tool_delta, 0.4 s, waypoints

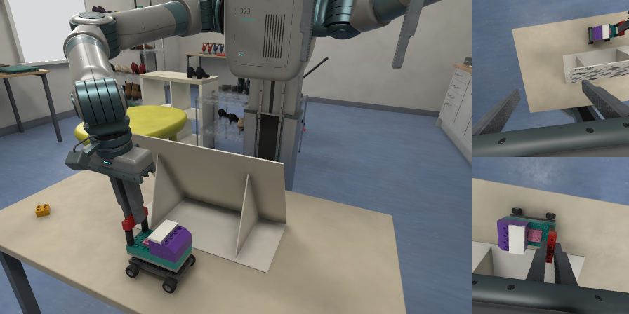R -206 370 487, 5 99 13, -92 0 38, 15. L 181 34 466, 0 100 0, -92 0 39, 128. Base. Camera 1249, 1 42 91, 100 -3 0

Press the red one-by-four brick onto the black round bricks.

R501500504500500500485 L500500500 B500500500
